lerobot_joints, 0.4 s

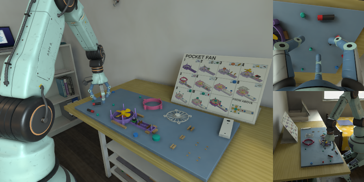R joints -32 18 108 -8 45 -27, 373 237 77, -1 0 -100, 43 90 0, 69, tips 0 -50 147, 34 19 147, -34 20 147. Torso joints 147. Base. Camera -111 -498 441, 67 64 -37, 67 -74 -6
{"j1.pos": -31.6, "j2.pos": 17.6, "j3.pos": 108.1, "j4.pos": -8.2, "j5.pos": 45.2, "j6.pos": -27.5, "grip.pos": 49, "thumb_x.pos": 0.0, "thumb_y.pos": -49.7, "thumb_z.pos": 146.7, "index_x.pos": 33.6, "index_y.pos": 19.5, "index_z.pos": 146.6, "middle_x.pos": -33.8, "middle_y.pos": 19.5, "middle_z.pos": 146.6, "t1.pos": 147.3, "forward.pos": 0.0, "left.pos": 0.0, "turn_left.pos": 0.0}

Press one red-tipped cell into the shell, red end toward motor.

{"j1.pos": -37.4, "j2.pos": 23.4, "j3.pos": 101.5, "j4.pos": -9.3, "j5.pos": 46.3, "j6.pos": -13.8, "grip.pos": 29, "thumb_x.pos": 0.0, "thumb_y.pos": -30.8, "thumb_z.pos": 146.7, "index_x.pos": 23.7, "index_y.pos": 13.0, "index_z.pos": 146.6, "middle_x.pos": -23.8, "middle_y.pos": 14.0, "middle_z.pos": 146.6, "t1.pos": 147.3, "forward.pos": 0.1, "left.pos": 0.0, "turn_left.pos": 0.0}
